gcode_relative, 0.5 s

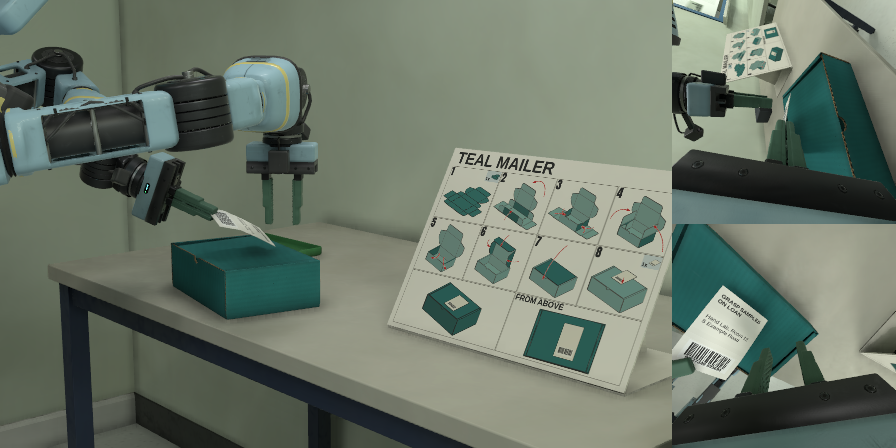R 620 -82 929, -1 0 -100, 85 -53 -1, 34. L 520 1 932, 69 -62 -37, -27 26 -93, 0. Base. Camera -46 -1662 1235, 43 89 -18, 90 -44 -1

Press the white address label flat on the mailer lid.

T1 G91 G1 X1.9 Y25.2 Z-12.9 A0.4 B-1.6 C-12.6 S34.0
T2 G91 G1 X15.2 Y-3.3 Z-17.6 A-10.9 B-0.2 C1.1 S0.0
